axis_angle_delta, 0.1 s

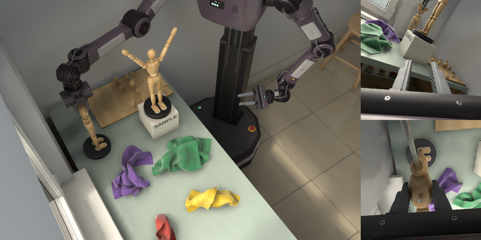R 691 -354 1045, 0 0 -100, -87 49 0, 33. L 193 150 841, 64 -76 12, -72 -54 43, 30. Base. Camera 1277 420 2207, -51 -28 -82, -47 88 -2

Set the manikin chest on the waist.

right position: 0.0 0.0 -1.2; rotation: -0.05 -0.94 0.34 0.2; gripper: 2.5
left position: 0.0 0.0 0.0; rotation: -0.90 0.43 -0.06 0.1
base: 0.0 0.0 0.0
